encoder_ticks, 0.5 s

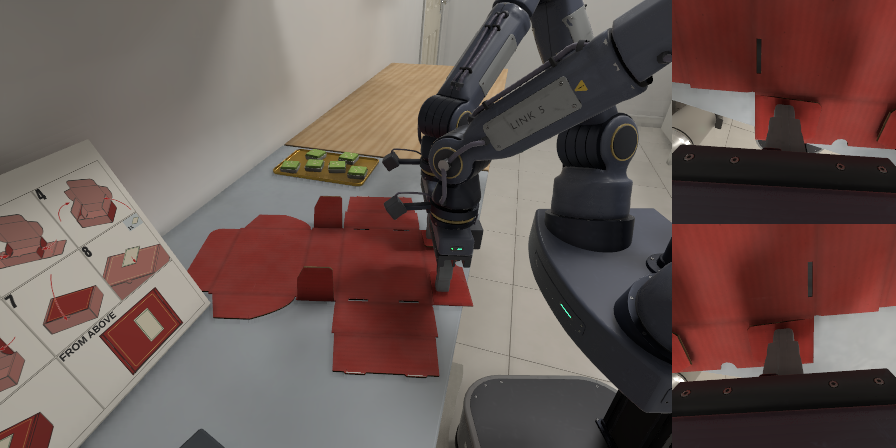R joints -22 31 2 112 -26 49 46, 393 -80 20, 0 0 -100, -4 -100 0, 0. L joints -28 32 -5 110 -22 48 37, 401 74 20, 0 0 -100, -5 -100 0, 0. Torso joints 442. Base. Camera 550 616 468, 4 -85 -53, -100 -3 -2
1793,2396,2068,3320,1754,2606,2566,0,1734,2411,1997,3300,1800,2599,2467,0,442,0,0,2048

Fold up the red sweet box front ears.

1816,2357,2078,3268,1781,2685,2507,0,1755,2375,2005,3245,1820,2678,2417,0,442,0,0,2048
